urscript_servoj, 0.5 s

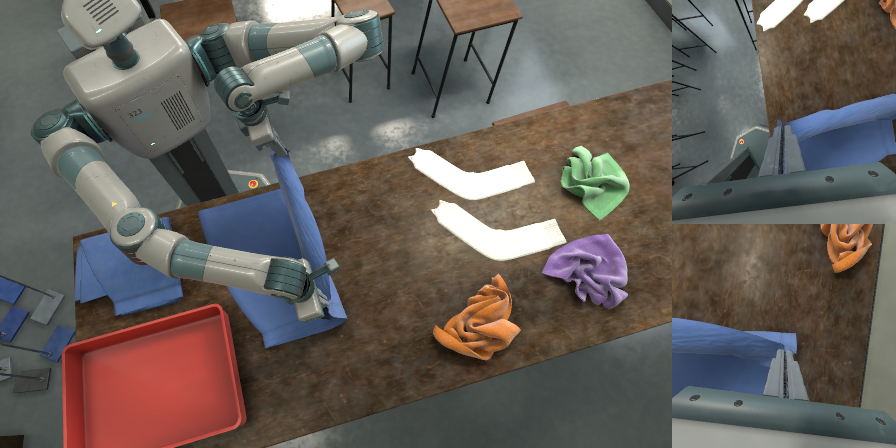R joints 99 -2 -92 38 -77 84 -29, 796 55 173, 8 20 -98, 94 -35 0, 3. L joints 113 37 -79 128 -64 110 -18, 431 195 283, 8 20 -98, 94 -35 0, 4. Torso joints 717. Base. Camera 1048 -39 1238, -34 21 -91, 60 80 -4
servoj([1.7204, -0.0382, -1.6093, 0.6613, -1.3432, 1.4620, -0.5090]) # right
rq_move(249) # right
servoj([1.9712, 0.6498, -1.3857, 2.2262, -1.1239, 1.9116, -0.3076]) # left
rq_move(247) # left
set_torso([0.717])
set_base([0.000, 0.000, 0.0000])

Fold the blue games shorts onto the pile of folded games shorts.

servoj([1.7134, 0.1600, -1.6018, 0.9620, -1.3471, 1.4025, -0.4084]) # right
rq_move(250) # right
servoj([2.1486, 0.4247, -1.5836, 2.2307, -1.0615, 1.6943, -0.1695]) # left
rq_move(255) # left
set_base([0.000, 0.000, -0.0001])
